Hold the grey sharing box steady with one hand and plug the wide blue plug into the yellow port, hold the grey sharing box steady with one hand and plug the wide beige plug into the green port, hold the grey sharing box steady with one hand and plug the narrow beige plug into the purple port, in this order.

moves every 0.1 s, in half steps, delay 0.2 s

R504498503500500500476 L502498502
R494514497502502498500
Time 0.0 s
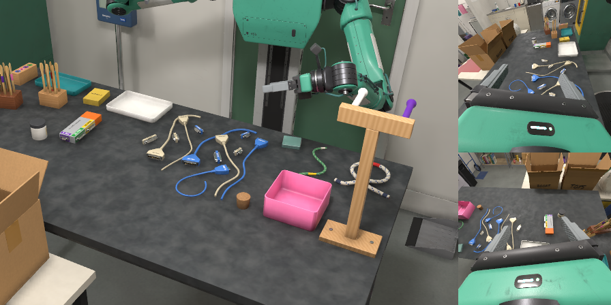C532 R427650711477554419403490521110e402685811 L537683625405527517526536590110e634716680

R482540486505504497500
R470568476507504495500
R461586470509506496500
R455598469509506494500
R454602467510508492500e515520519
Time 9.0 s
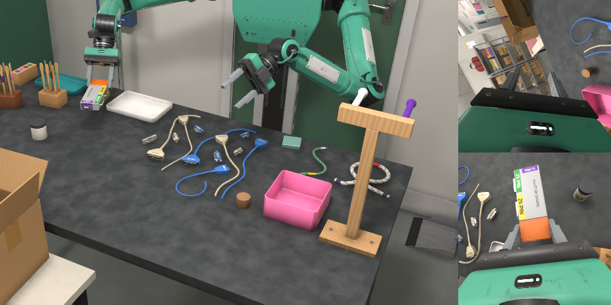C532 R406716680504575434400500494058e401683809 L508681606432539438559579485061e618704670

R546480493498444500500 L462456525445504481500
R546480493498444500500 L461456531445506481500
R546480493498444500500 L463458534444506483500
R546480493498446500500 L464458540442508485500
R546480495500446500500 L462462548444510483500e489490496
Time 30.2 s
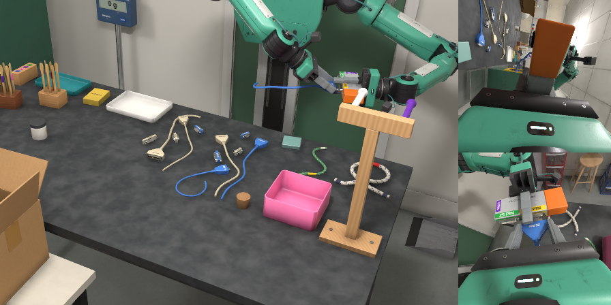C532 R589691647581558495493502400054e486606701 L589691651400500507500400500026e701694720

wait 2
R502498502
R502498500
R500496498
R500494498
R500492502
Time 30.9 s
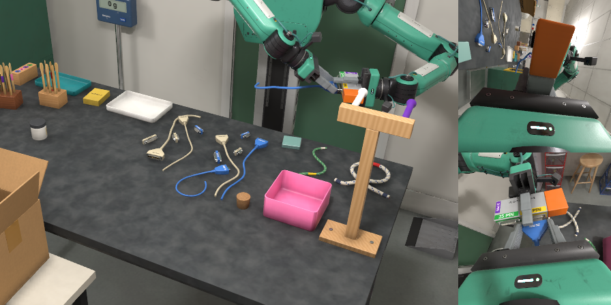C532 R590691647582558495493502400054e487606701 L589691651400500507500400500026e701694720

R499494506
R499496506
R500498508e509500498
R501500504
R502500502
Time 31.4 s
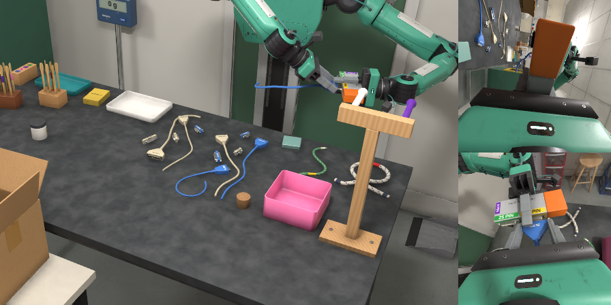C532 R590690647581558495493501400054e488605701 L589691651400500507500400500026e701694720

R502500502
R506498503 L493498503
R510498502 L489496504
R516498503500500498500 L487496506
R520500504499502496500 L482496509500504500500
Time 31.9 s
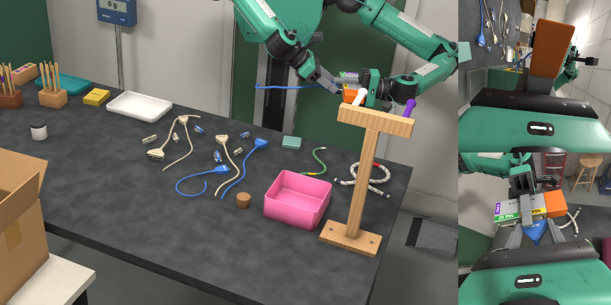C532 R590691647581558495493501400054e489605701 L589691651400500507500400500026e701694720

R524502505499506494500 L476496510
R523500507 L474496509
R523500507
R523498507499492496500
R523500507499484496500
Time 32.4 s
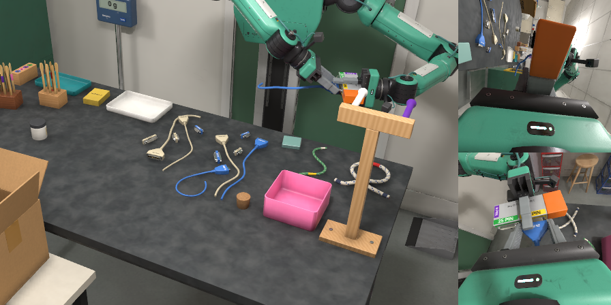C532 R591691646581558492489501401055e488606701 L588691650400500507500400500026e700694719

R519500506501488496500
hold
R519500508501502496500e498522489
R517498507501504496500e494522489
R511498508500504498500 L488494508
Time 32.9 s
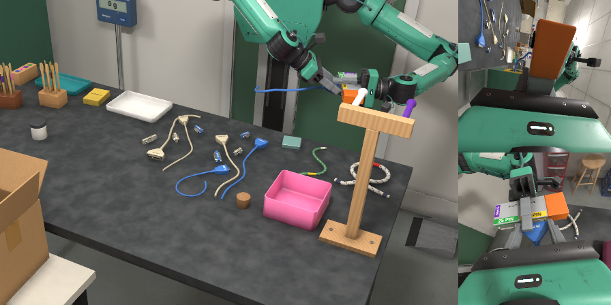C532 R592691646582558497495501400054e488607700 L588691650400500506500400500026e700694719

R505496507 L497496507498500500500
R499496506500500500500 L503498505
R493496505 L506496501500498500500
hold
hold
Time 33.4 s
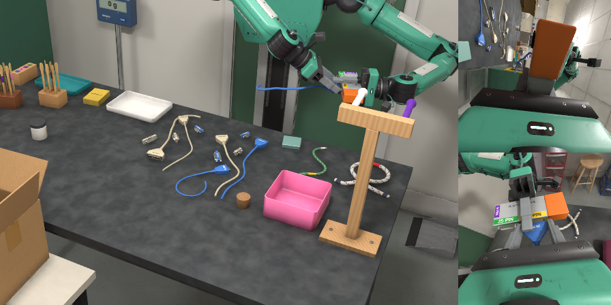C532 R592691647581558495494501400054e488607700 L588691651400500507500400500026e701694720

L502498500
R493498503 L502498500
R495498503 L502498500
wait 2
R502498502 L496498501
R510498502500500498500 L491498502500500500500
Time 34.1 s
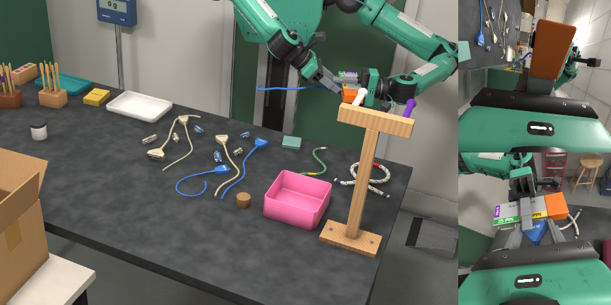C532 R592691647581558496494501400054e487607700 L588691651400500507500400500026e700694720

R516500503501500496500 L487496506
R518500503499498496500 L480496506498502500500
R520500504499496496500 L478496508
R521500506501496496500 L478496510
R521500508501500496500
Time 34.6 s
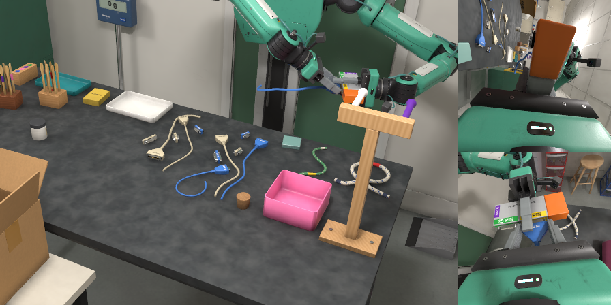C532 R592691646582558496495501400054e488608700 L588691650400500506500400500026e700694719

R521500508501506496500
R521500508501508494500
R519498508501508494500
R519500506501506496500
L480496508500502502500
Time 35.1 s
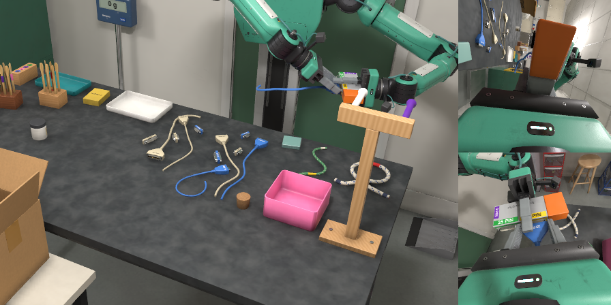C532 R592691646582557493491501400055e487608700 L588691651400500508500400500026e700694719

R519500506501496496500
R517498505501492496500
R511498506 L488496508
R505496507500498498500 L495496507498500500500
R501496506 L499496506
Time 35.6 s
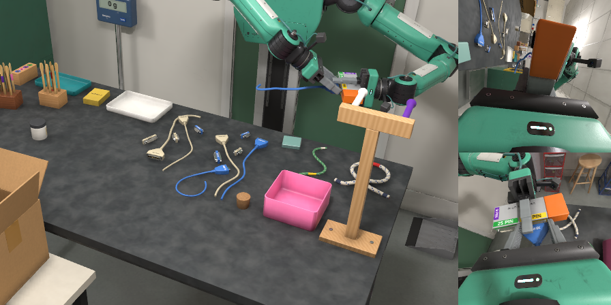C532 R593691646582558495493501400054e487608700 L588691651400500507500400500026e700694719

R497496506500500500500 L503496505
hold
L502498502500500500500
hold
hold
R495496503500498500510
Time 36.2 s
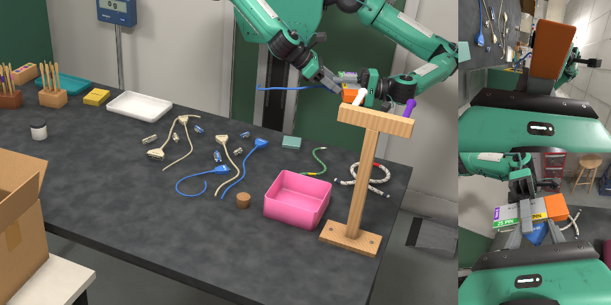C532 R593691647582557495493501400054e487608700 L588691651400500507500400500026e700694720

R495496503500498500508
hold
hold
R487500504 L500496502
R470502506e489496504
R460504506500500502500e483496505 L500496502
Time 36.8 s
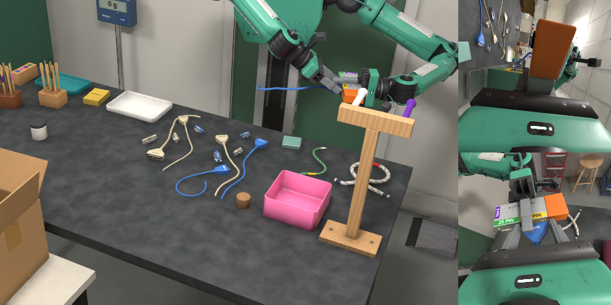C532 R592691647582558495493501400062e486608700 L588691651400500507500400500026e701694720

R460504505e477500504
R471502504500500500500e482504500
R485500503e494504499 L499498504
hold
hold
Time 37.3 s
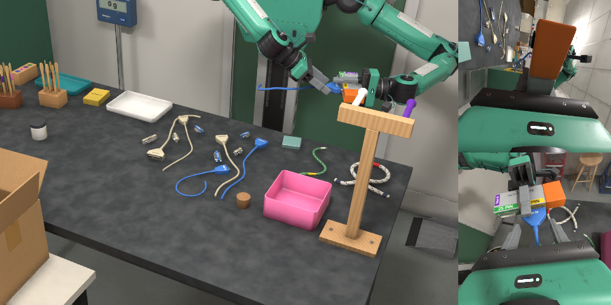C532 R584692647581558495493501400062e481607701 L589691651400500507500400500026e701694720

R499498504500500500478
hold
hold
hold
R502498502
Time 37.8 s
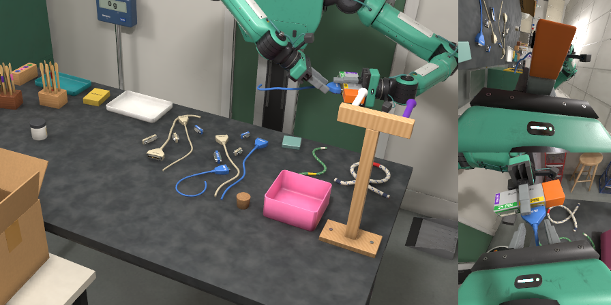C532 R584692647581558496493502400040e481607701 L589691651400500507500400500026e701694720

R506498503
R510498502 L495496503
R512498502 L491496504
R510500502500500498500 L487498504500502500500
R514500503 L483496505
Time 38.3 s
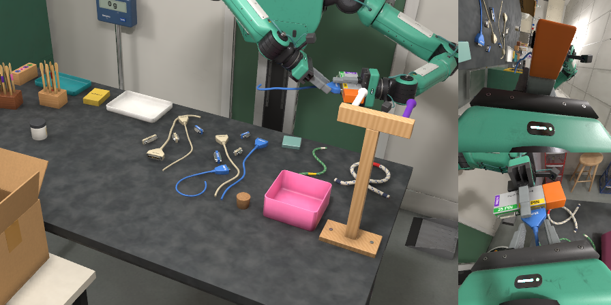C532 R586692647581558495493502400042e483607701 L588691651400500507500400500026e701694720

R516502503498498498500 L480496506
R520502504498494498500 L478494510498504500500
R521502506 L478494510
R521502506500502498500 L478494510
R521502508500508498500
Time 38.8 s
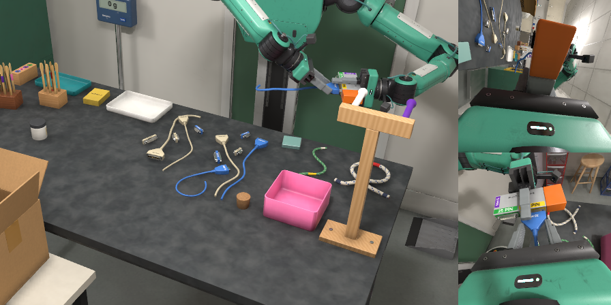C532 R586692647582557497496501400044e482608700 L588691650400500508500400500026e700695719

R521502508500510498496
hold
R522504504500500498500
R522504504500496498500
hold
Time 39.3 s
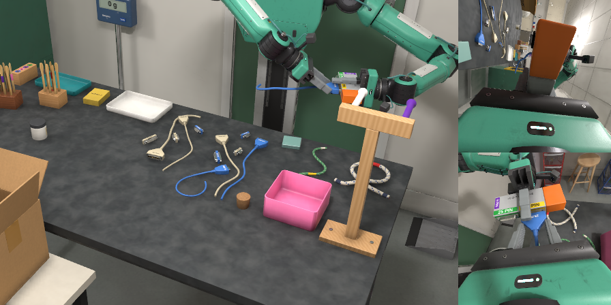C532 R586692647582557495492501400044e482608700 L587691651400500508500400500026e700695719

hold
hold
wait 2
R513502507500500500510 L486494508500502502500
R505500507 L495494507500500502500
R495500507500500500500 L501494506
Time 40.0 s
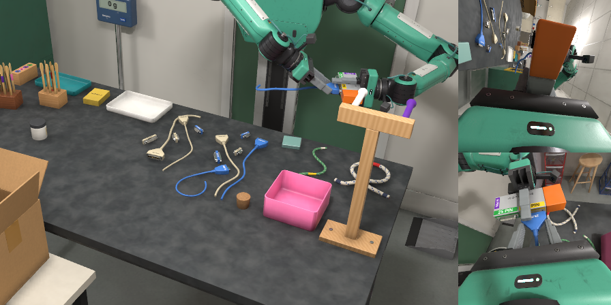C532 R586692647582557495493502400044e482608700 L588691651400500508500400500026e700695719

R476492506 L510494502
R469468504e491472517 L508496502500498498500
R462446505500500502490e490454529
R446428508500504502500e476444540
R424428505501510504500
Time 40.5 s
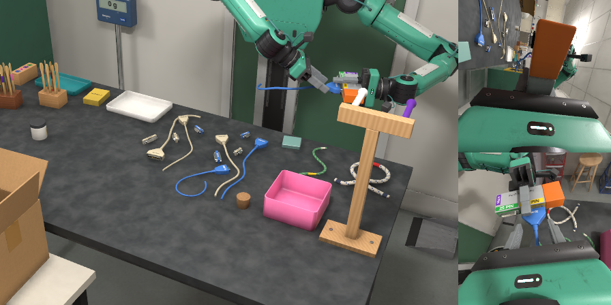C532 R582688647582558495493502400054e479602704 L589691651400500507500400500026e701693720

R404454500504524511500
R393486493505540517500
R391502493506548520500e499440559
R394506492506548520485e516444556
R400508493507546518500e510460545
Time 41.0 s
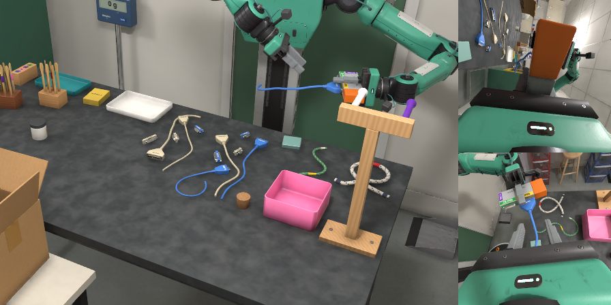C532 R558677646573566479470503405044e471585720 L589691651400500507500400500026e701693720

R407508494509542516500e486480530
R411506495509540514500e469492523
R415506496510538512500e466498518
R419506498510536512500e467502514
R417504498512538512500e465504514
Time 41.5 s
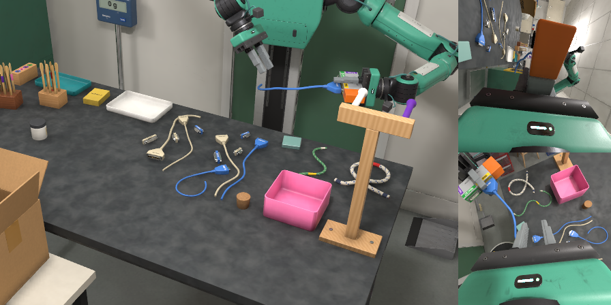C532 R532679644549577460435502424029e466579730 L589691651400500507500400500026e701693720

R409504499514542513500e465506514
R400504499514546511500e461510511
R392504499517548509500e458516508
R390506501519550508500e456522504
R392508501519550508500e459524500
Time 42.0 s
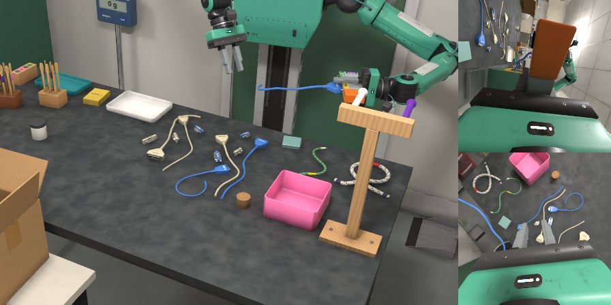C532 R508681643524587456411502455029e454581734 L589691651400500507500400500026e701693720

R391508503521552506500e456530497
R393506504522550502500e448542496
R393506504520550500500e440552494
R393508506520550500500e438560492
R403526506518544500500e441570487
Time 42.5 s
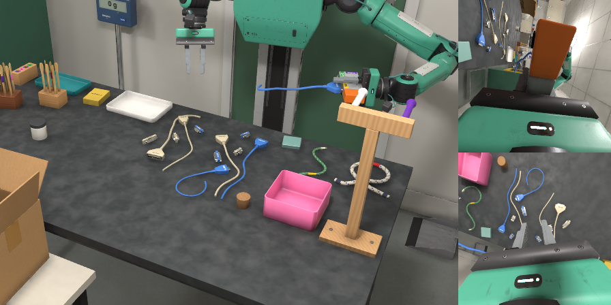C532 R478683642501595469400502501029e440590735 L589691651400500507500400499026e701693720

R426562504515534499500e446582475
R453592503510524500500e447598469
R478606500e451610468
R494614501e454620473
R498616502500500500500e462624476
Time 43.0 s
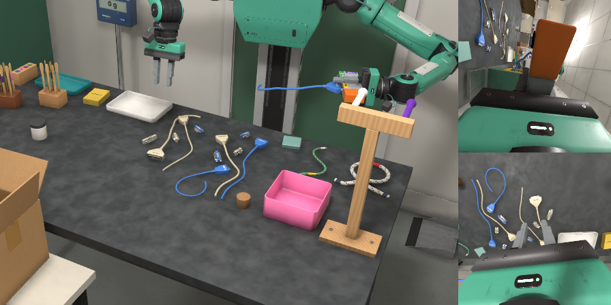C532 R459699642494598483406500533029e424614730 L589691651400500507500400500026e701693720

R498612502e480600478
R498606500
R502588500
R502570502
R500544502
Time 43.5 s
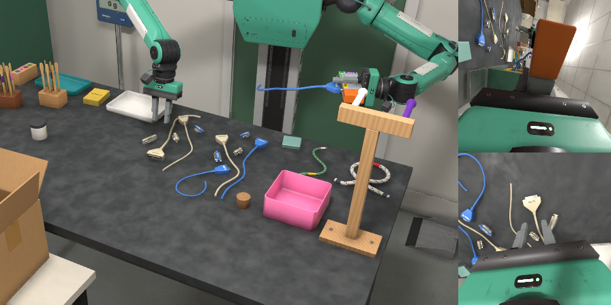C532 R458729641494599484406499534029e419637724 L588691651400500507500400500026e701693720

R500516502
hold
R500498502
hold
hold
